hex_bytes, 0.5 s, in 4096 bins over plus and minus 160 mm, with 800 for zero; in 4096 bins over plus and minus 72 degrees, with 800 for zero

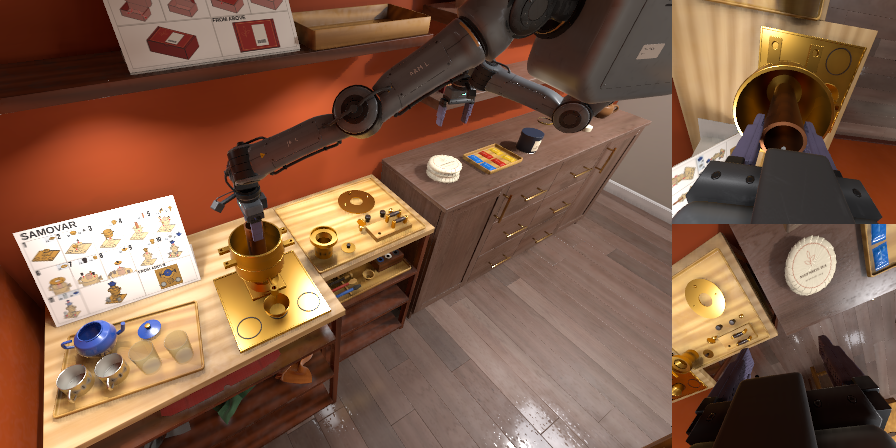R 445 559 1201, 0 100 0, 96 0 28, 94. L -222 699 740, 0 100 0, 48 0 -88, 54. Base. Camera 1732, 2 67 74, 100 -3 0

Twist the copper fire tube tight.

8008008008008008000008027FB8008008007F844B800800800
